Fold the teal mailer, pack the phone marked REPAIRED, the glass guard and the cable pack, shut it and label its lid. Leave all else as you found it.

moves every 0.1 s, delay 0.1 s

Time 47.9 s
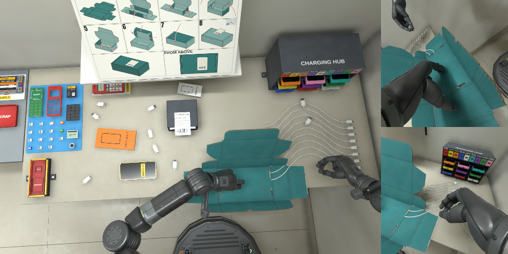C578 R619760269453588498495500600000t515541625i524559625m507551626r490540566l479539559e674711174 L535786255502600502400502495096t516509623i524394624m506393625r490459566l478461560e446746213

R494525524502500503500i500494500
R492526525502500503500 Lt500498501
R489527525503500503500t500502499i500496500m499498499
R485526522503501504500t501515494i498495497m499493496r500500498l500500499
R481525518503501504500t502525489i497491495m498489493r500500497l500500497
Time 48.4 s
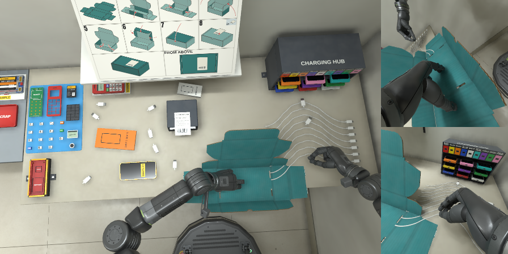C578 R616771279449586500495497600000t515541625i524552626m507551626r490540566l479539559e671716184 L535786255502600502400502495096t516509623i524394624m506393625r490459566l478461560e446746213

R477522513502500504500t501519493i498494497m499492496l501500497 Lt500499500m501509502
R472519508502500503500t500508498i499497499m500496499r500500497
R469515504502500503500t501500500i500499500m502500501r500500497l501501498
R465513499502500502500t500500499m501500500l500500498
R466511497r500501498l500501498
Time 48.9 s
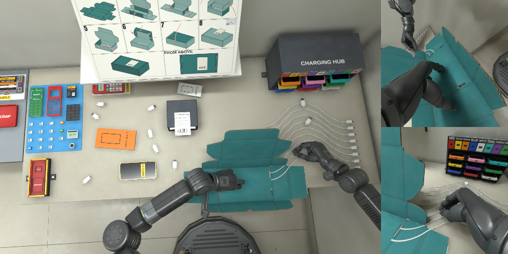C578 R604782285444582503496493600000t516546624i524554626m506549625r490540562l479539556e666722193 L535786255502600502400502495096t516509623i524394624m506394625r490459566l478461560e446746213

R467509496i500498499
R474506497t499502499
Rr500501500
Rm499500500l500500501
Lm501509503
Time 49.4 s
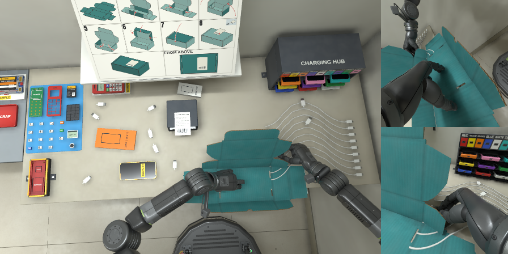C578 R591785284443582504496492600000t516545623i524554625m506549625r490541560l479540554e663725197 L535786255502600502400502495096t516509623i524394624m506394625r490459566l478461560e446746213

Rt499501499
Rt500503498i499498499
Rt500504498i499497499m500499499r500501499l500500499
Rt500505498m500498499r500501498l500500498
Rt500501500i499499500m501500500r500501497l500501498
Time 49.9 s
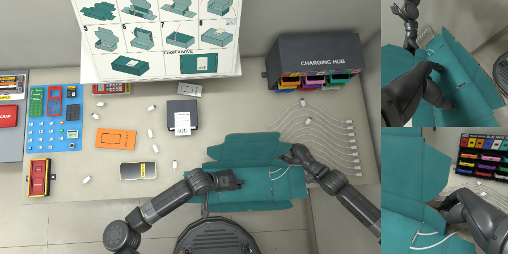C578 R591785284443582504495492600000t516545623i524554625m505549624r490542560l478540554e663725197 L535786255502600502400502495096t516509623i524394624m506393625r490459566l478461560e446746213

R500500498499500500500m500500501r500500499l501500499
R503496490494500500500r500500501l501500501e504491496
R505492480490500500500i500498499r500499502e507487492
R503488474492500500500t500504498i500497499m500499499r500500501
R499486472t500501499i500498499m500500499
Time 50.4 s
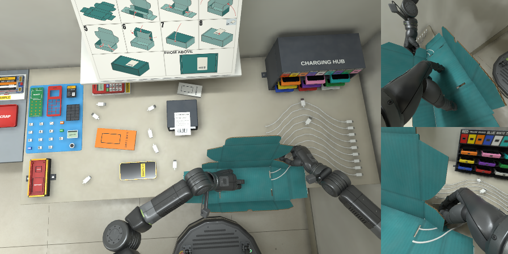C578 R593784279443582497496500600000t516545623i524554625m505549625r490542560l479541554e666721194 L535786255502600502400502495096t516509623i524394624m506394625r490459566l478461560e446746213

R491486473
R485487475
R477490479 Lm502509503
R473492485t500502500r500499501
R470495491501500500500t501512496i498493498m500495498l500500501
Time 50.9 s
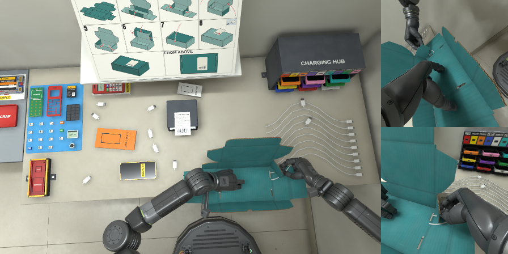C578 R589779268443582497496501600000t516544623i524554625m505549624r490542560l479541554e669720189 L535786255502600502400502495096t516509623i524394624m506394625r490459566l478461560e446746213

R471498497504500500500t502523490i497488495m500490495r499500500l500499500
R474502501510500500500t503529485i496485493m499487492r499501498l500500498
R477504504515500500500
R480506507518500501500m499489493r500501497
R482507510518500501500l500501498
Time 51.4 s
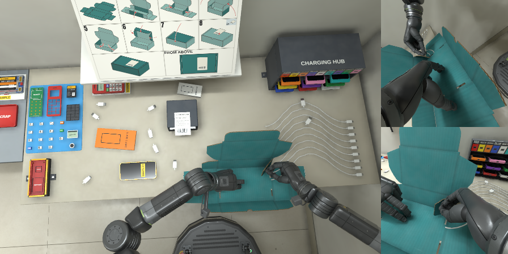C578 R576778266443582506496490599000t517549622i523555625m507546623r490542559l478540553e666725192 L535786255502600502400502495096t516508623i524394624m506394625r490459566l478461560e446746213

R485507512513500501500t500517491i499488495m498494497r500501497l500501498
R490506512507500500500t499509495i500492497m498498499l500501498
R495503509t499500499i501497499m499502501r500501498l500501498
R499500503t499496500i500499500m500503502l500501499
R504494496497500500500r500500501l501499502
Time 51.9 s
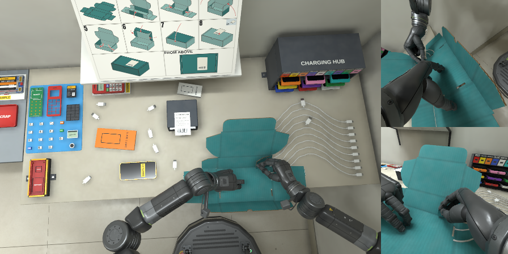C578 R570781272442579520496473596000t516548622i524554625m504546623r490543556l478542550e662735194 L535786255502600502400502495096t516508623i524394624m506393625r490459566l478461560e446746213

R509487491493500499500i500499500m500503502r500499503l501499503e509476498
R514480493488500499500r500499504l501498504
R516475498484500499500r500499503 Lm501509502
R516473504483500500500r500499502
R518473502486500500500l500500501
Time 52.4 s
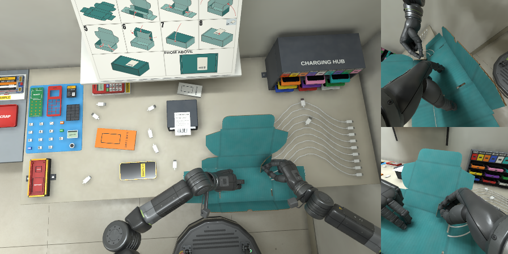C578 R575775269443581509496486599000t516546622i525554626m505547624r490542559l479540553e665725194 L535786255502600502400502495096t516508623i524394624m506393625r490459566l478461560e446746213

R526479482495500500500
R535489462504500500500
R540500461i499499499
R541507472501500500500
R541512480
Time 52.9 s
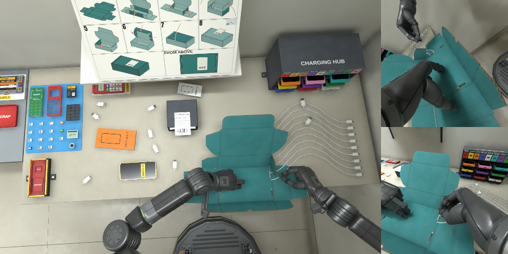C578 R589767259443582505496492600000t516546622i525555626m505547624r490541560l478540554e673715179 L535786255502600502400502495096t516508623i524394624m506394625r490459566l478461560e446746213

R540514478497499500500i499498500
R537515467497499500500 Lm502508503
R530515456496500500500
R517516448496500500500e502485454
R502517449e499490463
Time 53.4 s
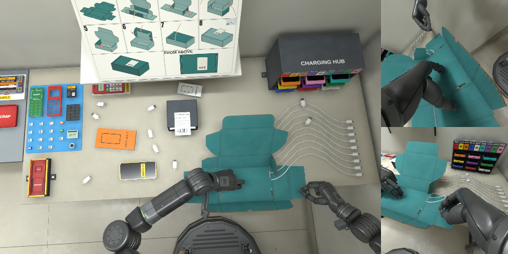C578 R608774245442582501496496600000t516546622i524555626m505547624r490541560l478540554e676709159 L535786255502600502400502495096t516508623i524394624m506394625r490459566l478461560e446746213

R486518462497499499500e499500483
R474519477
R466518493t499499500
R463518501499500500500
R470512510
